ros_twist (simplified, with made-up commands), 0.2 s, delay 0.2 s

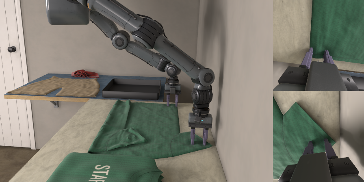R 536 -370 15, 0 0 -100, 96 -30 0, 40. L 563 136 14, 0 0 -100, -95 30 0, 39. Base. Camera 106 -1392 546, 15 95 -27, 99 -15 0

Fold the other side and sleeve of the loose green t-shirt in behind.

right_twist: {linear: {x: -0.011, y: 0.002, z: 0.001}, angular: {x: 0.00, y: 0.00, z: 0.00}}
right_gripper: {position: 0.030}
left_twist: {linear: {x: -0.010, y: 0.002, z: 0.000}, angular: {x: -0.02, y: -0.01, z: 0.00}}
left_gripper: {position: 0.030}
cmd_vel: {linear: {x: 0.002, y: 0.000}, angular: {z: 0.00}}
